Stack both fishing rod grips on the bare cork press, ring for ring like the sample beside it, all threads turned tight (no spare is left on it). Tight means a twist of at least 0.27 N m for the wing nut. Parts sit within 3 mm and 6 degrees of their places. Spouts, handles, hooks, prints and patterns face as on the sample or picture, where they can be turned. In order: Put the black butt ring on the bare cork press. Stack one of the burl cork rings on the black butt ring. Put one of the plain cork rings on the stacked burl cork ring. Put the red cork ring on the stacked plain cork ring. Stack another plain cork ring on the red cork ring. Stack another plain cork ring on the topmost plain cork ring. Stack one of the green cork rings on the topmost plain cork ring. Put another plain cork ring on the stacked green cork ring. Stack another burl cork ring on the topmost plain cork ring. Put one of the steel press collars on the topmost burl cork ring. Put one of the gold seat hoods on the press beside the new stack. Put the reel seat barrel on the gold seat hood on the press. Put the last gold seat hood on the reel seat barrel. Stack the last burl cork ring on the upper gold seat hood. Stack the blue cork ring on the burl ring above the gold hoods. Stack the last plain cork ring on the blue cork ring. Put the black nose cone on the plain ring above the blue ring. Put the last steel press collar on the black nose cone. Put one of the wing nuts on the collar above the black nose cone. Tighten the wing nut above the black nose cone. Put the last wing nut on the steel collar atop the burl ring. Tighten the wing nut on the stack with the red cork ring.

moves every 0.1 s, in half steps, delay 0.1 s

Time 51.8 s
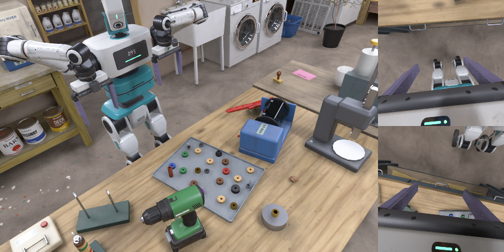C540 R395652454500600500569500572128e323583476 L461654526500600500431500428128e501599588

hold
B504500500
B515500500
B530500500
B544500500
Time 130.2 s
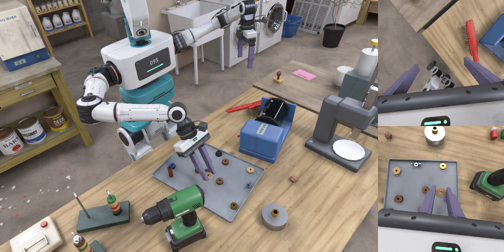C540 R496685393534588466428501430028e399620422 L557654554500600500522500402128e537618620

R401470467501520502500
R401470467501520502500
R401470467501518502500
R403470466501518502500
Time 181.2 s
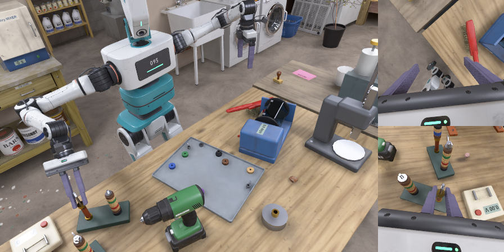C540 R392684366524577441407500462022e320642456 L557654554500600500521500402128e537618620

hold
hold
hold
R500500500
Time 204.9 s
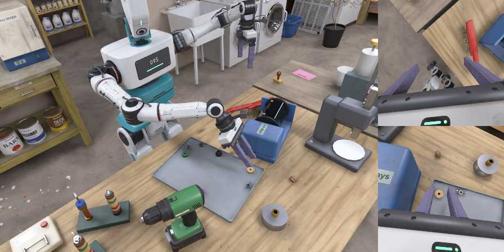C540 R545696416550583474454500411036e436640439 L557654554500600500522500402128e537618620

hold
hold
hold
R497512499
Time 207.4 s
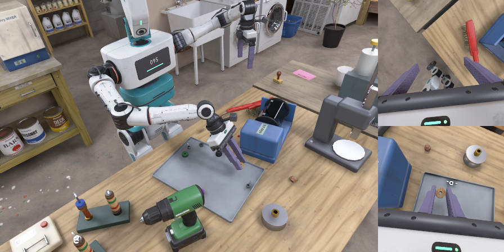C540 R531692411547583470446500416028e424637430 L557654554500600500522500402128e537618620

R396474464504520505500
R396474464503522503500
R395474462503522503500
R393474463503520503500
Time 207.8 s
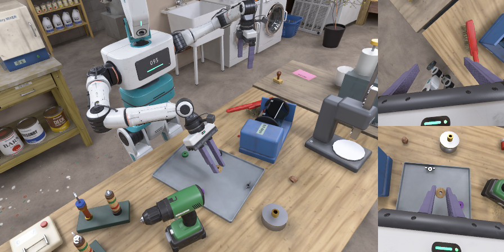C540 R506685401540585465432501426028e402632421 L557654554500600500522500402128e537618620

R394474465501520504500
R396474464501522504500
R396474464501522504500
R396474464501522504500
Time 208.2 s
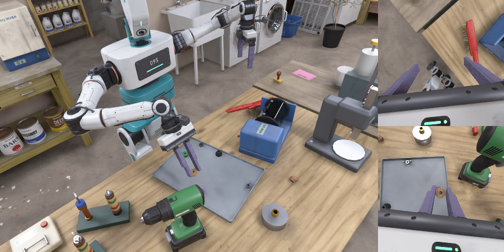C540 R483679393532586460422501438028e384630420 L557654554500600500522500402128e537618620

R396474464501522502500
R396474464501520502500e426488511
R396474464501520502500
R398474466498520501500
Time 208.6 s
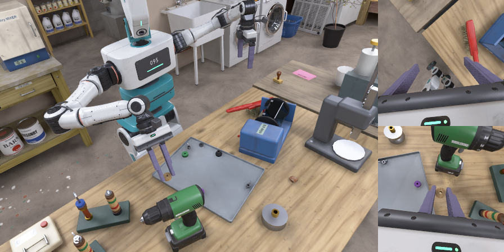C540 R460673385525586456413500451028e368628422 L557654554500600500521500402128e537618620

R397474466498522501500
R396474464498522501500
R396474464498520501500
R397472466496520501500
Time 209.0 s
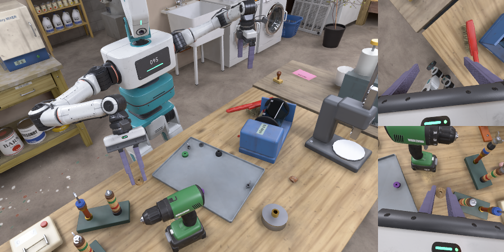C540 R437667377517586451406500466028e353628427 L557654554500600500522500402128e537618620

R398472466496522501500
R398474464496522501500
R396476464496520499500
R395482467496520499500
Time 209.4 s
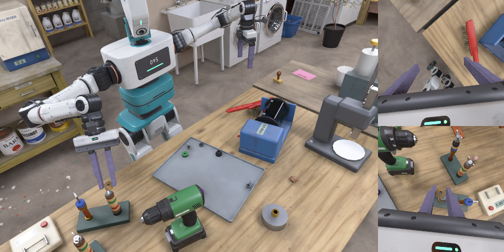C540 R417662370510584447402499479028e344629432 L557654554500600500522500402128e537618620

R397488468496520499500
R415498471496518499500
R436508479496512499500
R467508488
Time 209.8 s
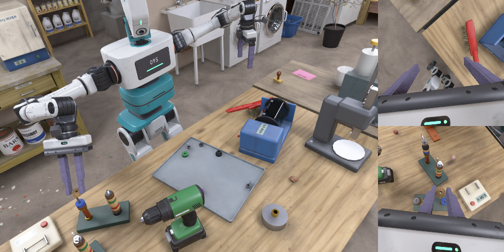C540 R394659362503582443400500495028e333631440 L557654554500600500522500402128e537618620

R491502497498502501500
R500500500500502500500
hold
R501500502
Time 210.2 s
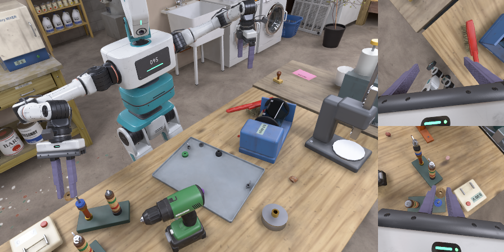C540 R391660361502582443400500497028e333631441 L557654554500600500522500402128e537618620

R502502512
R501506523
R500508527
R500508525
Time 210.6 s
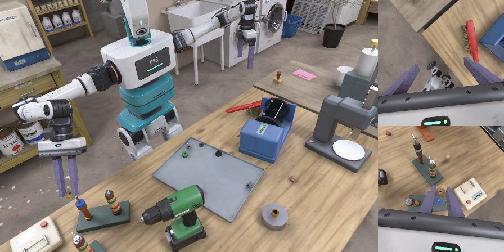C540 R391661363502582443400500497028e331631442 L557654554500600500522500402128e537618620

R499508515
R499510504
R500512500
R500512500
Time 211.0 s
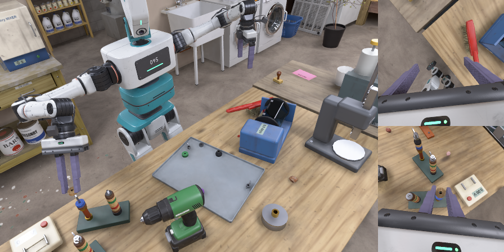C540 R391662367502582443400500497028e330631443 L557654554500600500522500402128e537618620

R500508500e498506501
Re500506500
hold
hold
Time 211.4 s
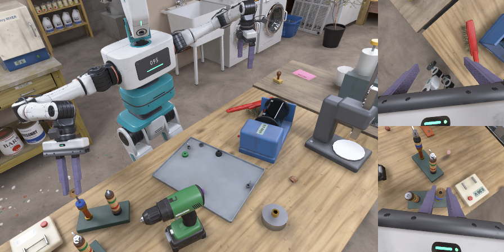C540 R391664367502582443400500497028e329632444 L557654554500600500522500402128e537618620

R500524500
R500548500
R500556500
R502552499500500500512
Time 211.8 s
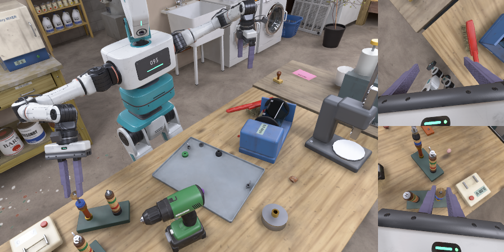C540 R391671367502582443400500497028e328632445 L557654554500600500522500402128e537618620

R500530500
hold
R501500502
hold
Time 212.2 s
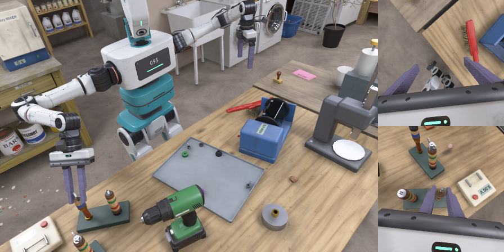C540 R391676367502582443400500497041e327632446 L557654554500600500522500402128e537618620

hold
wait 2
R500474506
R502444512500498500500
R513424521503494501500
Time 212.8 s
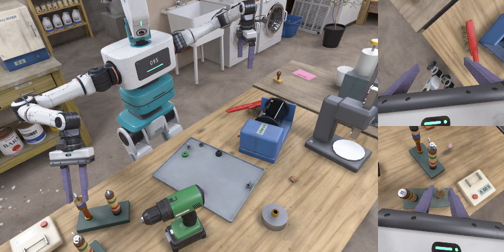C540 R391674367502582443400500497041e327632446 L557654554500600500522500402128e537618620

R526424529508488504500
R542450533511480509500
R557484532512474511500
R563504532514470510500
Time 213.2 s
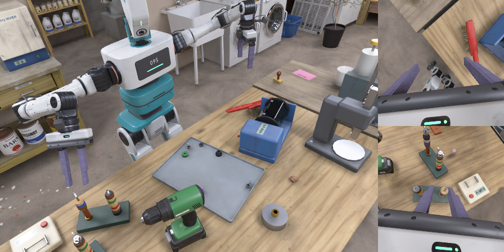C540 R396659373504585447401497487041e332631441 L557654554500600500522500402128e537618620

R564512534514468510500e535490472
R564514534513468508500e532488477
R564516534513468506500e533490479
R563518532513468506500e536494476
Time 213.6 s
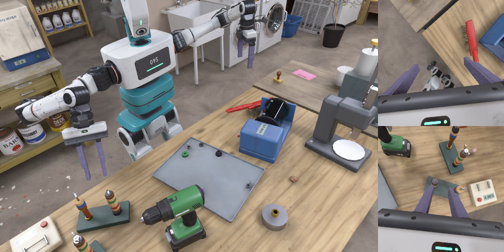C540 R410661381509590457407492464041e340629435 L557654554500600500521500402128e537617620

R563518532513468506500e535492478
R564520534512468505500
R562518537511468503500
R562518537511468503500
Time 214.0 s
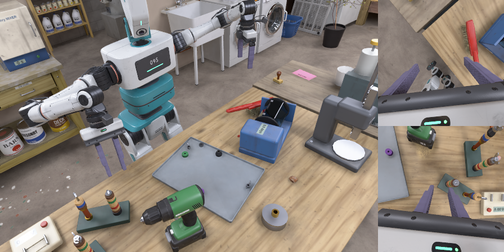C540 R426666390514594470421492439041e349627429 L557654554500600500522500402128e537618620

R562518535511466501500
R562518535510466499500
R562518535508466499500
R562518535508466499500
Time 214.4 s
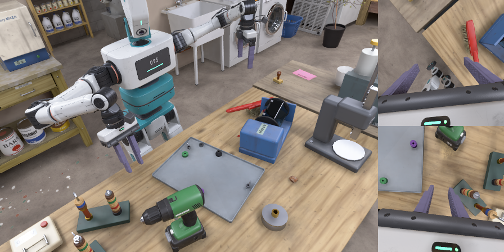C540 R440670398519596482440497420041e358627425 L557654554500600500522500402128e537618620

R562516535510468497500
R560516537509468495500
R560518537507466496500
R562516535506466494500
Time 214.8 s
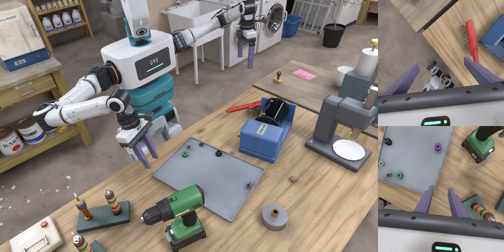C540 R451673405523597492459503409041e364628423 L557654554500600500522500402128e537618620

R562516535506466494500e535504491
R560516535506466492500e537504492
R560516537506466492500e540504493
R560516535505468490500
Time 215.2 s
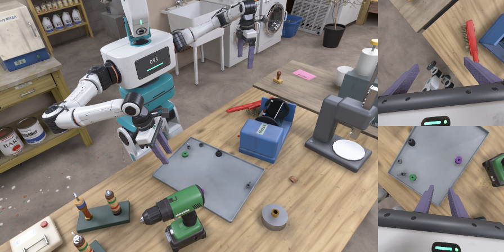C540 R466678414529596505488509401041e376629420 L557654554500600500522500402128e537618620

R560514535505468490500
R558516536505468488500
R560516535504468486500
R557516534504468486500
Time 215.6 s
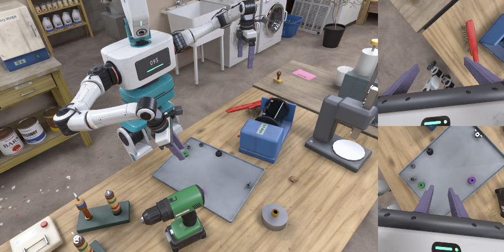C540 R480681422533593517514513402041e385632419 L557654554500600500522500402128e537618619

R557516534504468486500
R560516535503470484500
R558516536503470484500
R557516534503470482500
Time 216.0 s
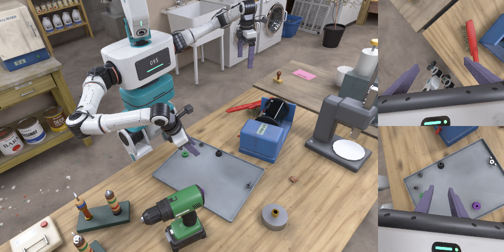C540 R493685431538588529539513409041e395637420 L557654554500600500522500402128e537618619

R557514534503470482500
R557514534500470481500
R557516534500472481500
R557522534501472479500
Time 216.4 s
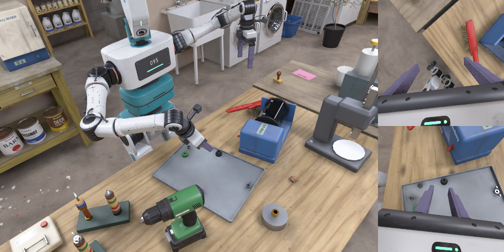C540 R505688438541582539560508421041e405642422 L557654554500600500522500402128e537618620

R552528531501474479500
R534540521500484487500
R516548510500494494500
R505534503
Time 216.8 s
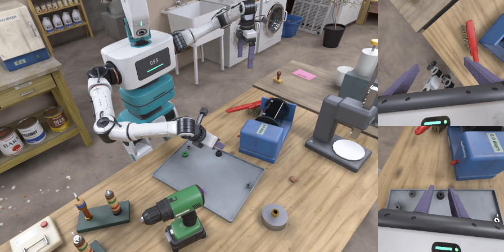C540 R514695444543577547573501431041e411649426 L557654554500600500522500402128e537618620

hold
hold
hold
hold
R499514498
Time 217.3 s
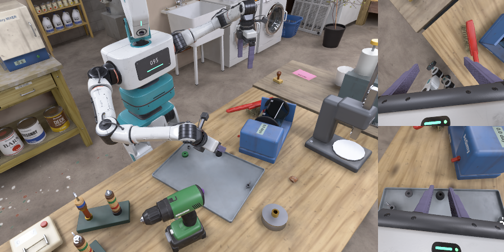C540 R515698444544576547573500431041e411650426 L557654554500600500522500402128e537618620

R499526498
R500532500
R500530500
R500518500
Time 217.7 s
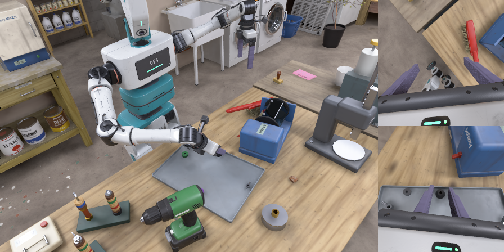C540 R515704444544576547573501431041e411652426 L557654554500600500522500402128e537618620

R500506500
hold
R500500500498498501483
hold
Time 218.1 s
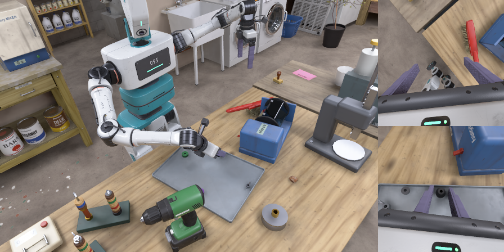C540 R515705444544577547573500432041e411653427 L557654554500600500522500402128e537618620

R500500500500500500500
hold
hold
hold
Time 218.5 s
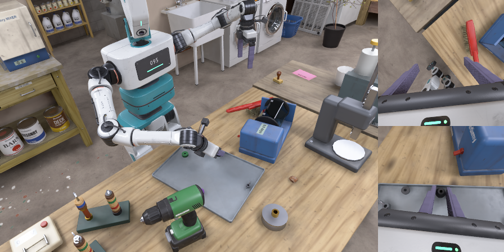C540 R515705444544577547573500432028e411653427 L557654554500600500522500402128e537618620

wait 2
R497472499
R492446494498504501500
R468438479498512507500
R442448462497522511500
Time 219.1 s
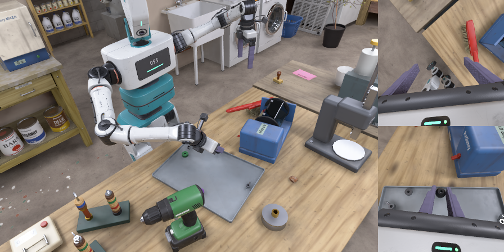C540 R512696442544578544570501429028e408648424 L557654554500600500522500402128e537618620

R428460452497528511500e426462478
R423470449498528513500
R420474448496528514500
R422474447495530512500
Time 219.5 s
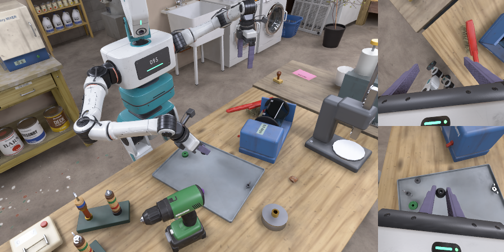C540 R495688431545584531552504415028e391641420 L557654554500600500522500402128e537618620

R423474449497532509500
R422474447497532509500
R422474447496530508500
R422474447496530506500
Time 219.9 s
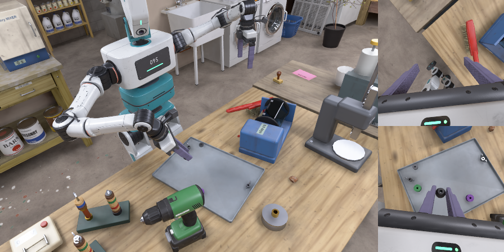C540 R478682419546587518530504405028e374636420 L557654554500600500522500402128e537618620

R420474448496532506500
R420474448496532506500
R420474448495532504500
R422474447496532501500
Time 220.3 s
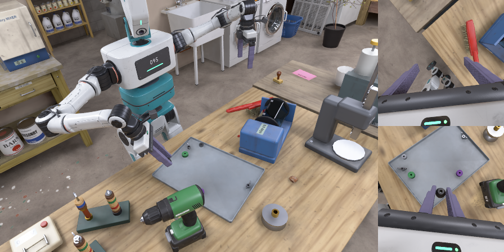C540 R460677407546589503505500400028e359633424 L557654554500600500522500402128e537618620

R421472446496532501500
R420472446496532499500
R420474446495534497500
R420474448495532497500
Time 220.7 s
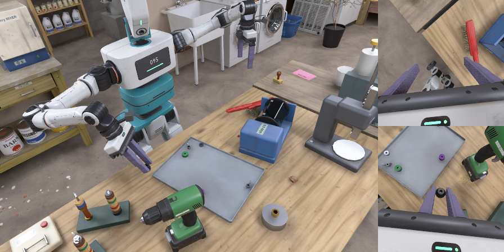C540 R443671394546588488480497402028e345632431 L557654554500600500522500402128e537618620

R420472446496532495500
R420472446496532495500
R418474447496532493500
R418472447495532491500
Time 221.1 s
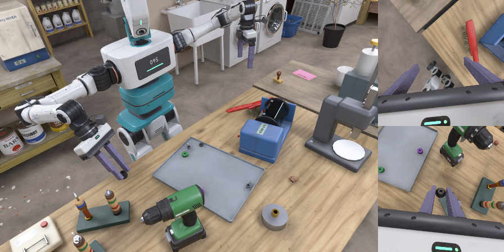C540 R425664382545585474456496410028e335630439 L557654554500600500522500402128e537618620

R418474449495532491500
R418476449495530491500e468504531
R418482447494530489500e467508534
R422490447494530487500e471504535
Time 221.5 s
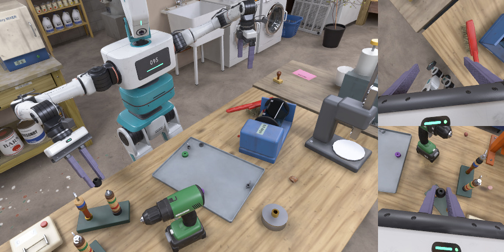C540 R407659370544581461436498423028e327631447 L557654554500600500522500402128e537618620

R434500458494524489500e474502531
R450508470496518493500
R474506483497510497500
R492502494
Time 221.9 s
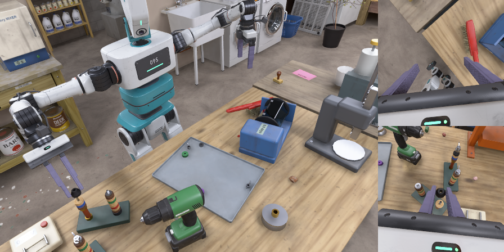C540 R396660363543577452426500433028e323631452 L557654554500600500522500402128e537618620

hold
R502500499500500500500
R501502502
R492504509
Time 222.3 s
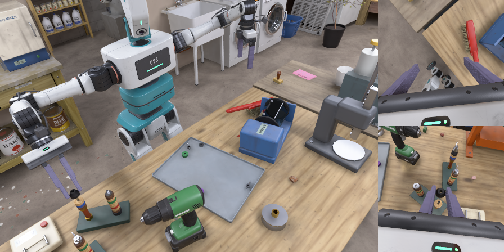C540 R396660363543577452426500433028e323631452 L557654554500600500522500402128e537618620

R487506517
R483506520501500497500
R485506518
R490508509
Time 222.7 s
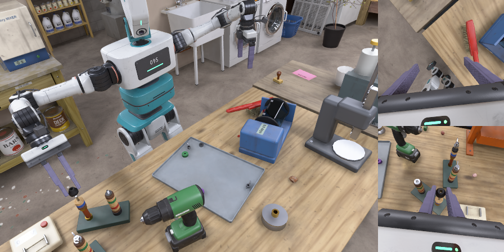C540 R392661367544576452426501433028e320631457 L557654554500600500522500402128e537618620

R497510503
R500512500
R500512500
R500508500
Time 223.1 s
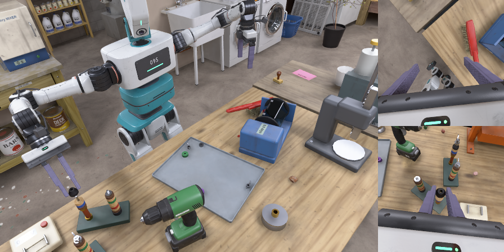C540 R392664367544576453426501433028e319631457 L557654554500600500522500402128e537618620

hold
hold
hold
R500518500
R500536500
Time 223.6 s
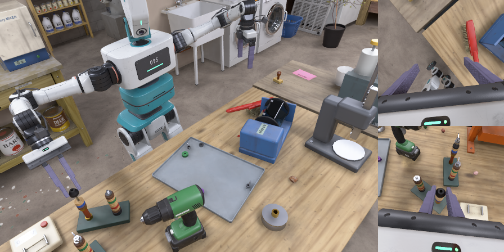C540 R392666367543577453426501433028e319631458 L557654554500600500522500402128e537618620

R500542500
R500542500501500502512
R500544500
hold
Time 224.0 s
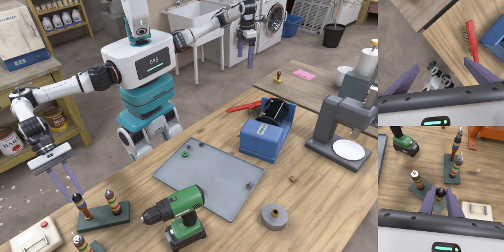C540 R392673367543577452426500433034e318631459 L557654554500600500522500402128e537618620

hold
hold
R500500500
hold
hold
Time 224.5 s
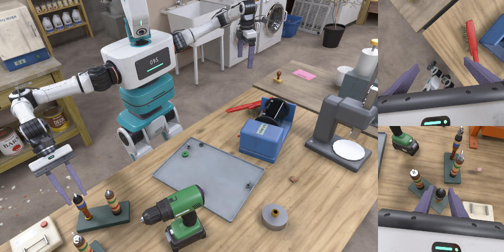C540 R392673367543577452426500433040e318631459 L557654554500600500522500402128e537618620

R496474506e497508503
R492448513
R505434528501492504500
R526438540504484507500
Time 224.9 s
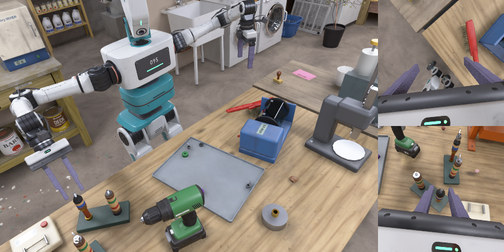C540 R392664371543577454427500431040e318631459 L557654554500600500522500402128e537618620

R546464546506478511500
R563494551506474511500
R570512553506472511500
R568518554506470511500
